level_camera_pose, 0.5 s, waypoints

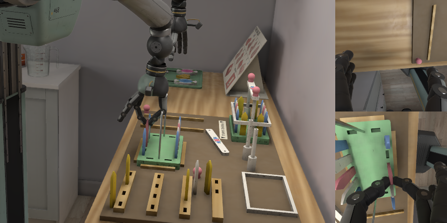R -27 512 1419, -10 100 0, -99 -10 8, 1, tips 0 -10 144, 23 81 144, 0 9 146, -23 78 145. L 57 403 1909, 0 100 0, -24 0 -97, 126, tips 0 76 145, 23 -74 147, 0 -74 147, -23 -74 147. Base. Camera 631, 2 32 95, 100 -7 0
R493628605490600500401490508001t500500500i500500500m500500500r500500500 L514601727500600500476500403126t500500500i500500500m500500500r500500500 B500500500

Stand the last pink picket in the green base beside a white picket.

R493630605491600500401491508000t500513494m500479489r500501500
